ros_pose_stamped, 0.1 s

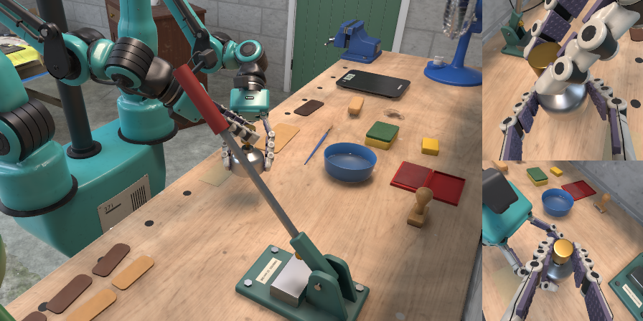R 449 47 167, 53 59 -61, 74 -67 0, 28. L 453 46 96, 41 -70 -58, -87 -50 -1, 69. Camera 830 -560 554, -46 71 -54, 84 54 0
right_pose: {position: {x: 0.4491, y: 0.0468, z: 0.1668}, orientation: {x: -0.821, y: -0.363, z: -0.403, w: 0.180}}
right_gripper: {position: 0.0278}
left_pose: {position: {x: 0.4530, y: 0.0461, z: 0.0956}, orientation: {x: 0.769, y: -0.447, z: 0.397, w: 0.227}}
left_gripper: {position: 0.0693}

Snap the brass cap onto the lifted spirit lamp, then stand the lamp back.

right_pose: {position: {x: 0.4490, y: 0.0467, z: 0.1544}, orientation: {x: -0.821, y: -0.363, z: -0.401, w: 0.179}}
right_gripper: {position: 0.0000}
left_pose: {position: {x: 0.4532, y: 0.0463, z: 0.0958}, orientation: {x: 0.769, y: -0.447, z: 0.397, w: 0.227}}
left_gripper: {position: 0.0595}
